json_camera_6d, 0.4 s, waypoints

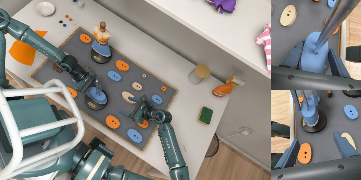R -44 75 958, -76 -19 62, 52 -75 41, 73. L -198 15 1005, 46 64 61, -52 76 -40, 55. Base. Camera 1074, 18 -36 -92
{"right": {"position": [-0.044, 0.075, 0.958], "rotation": [-0.386, -0.633, -0.671, 0.519, -0.750, 0.409], "gripper": 0.073}, "left": {"position": [-0.198, 0.015, 1.005], "rotation": [0.720, 0.131, -0.681, -0.515, 0.759, -0.399], "gripper": 0.055}, "base": [0.000, 0.000, 0.000]}

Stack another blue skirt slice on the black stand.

{"right": {"position": [-0.044, 0.075, 0.958], "rotation": [-0.384, -0.636, -0.669, 0.531, -0.745, 0.404], "gripper": 0.073}, "left": {"position": [-0.198, 0.016, 1.005], "rotation": [0.723, 0.133, -0.677, -0.516, 0.757, -0.402], "gripper": 0.069}, "base": [0.000, 0.000, 0.000]}
